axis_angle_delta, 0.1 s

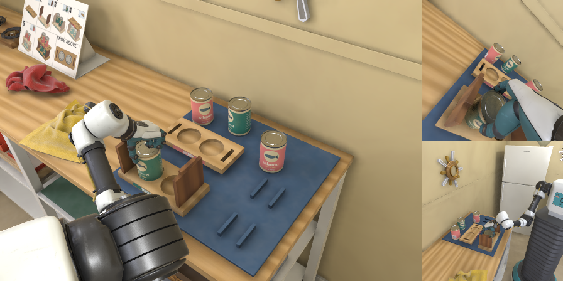R 530 -324 117, -1 0 -100, 37 -93 0, 68, tips 15 6 125, 24 89 126, 6 89 125, -10 43 56, -22 41 51. Base. Camera -286 -149 894, 67 -31 -68, -45 -89 -3

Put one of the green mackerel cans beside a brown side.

position: 0.0 0.0 -0.2; rotation: -0.14 -0.97 -0.21 0.1; gripper: 5.3; thumb: 0.1 3.0 -0.3; index: -0.1 -1.5 0.0; middle: 0.0 -1.5 -0.2; ring: 0.0 0.0 0.0; little: 0.0 0.0 0.0
base: 0.0 0.0 0.0
